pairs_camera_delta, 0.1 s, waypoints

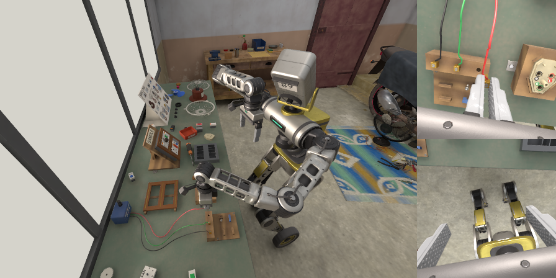R 180 -34 833, 4 77 63, -34 -58 74, 110. L -7 278 790, 4 77 63, -3 -63 78, 8. Base. Camera 808, -5 -77 -63

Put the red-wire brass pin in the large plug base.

R: position x=+0 y=+0 z=+0 | L: position x=-15 y=-59 z=+68 rotation rx=+0.5 ry=+12.2 rz=+9.7 grip=-8 | base forward=+0 left=+0 turn_left=+0.0
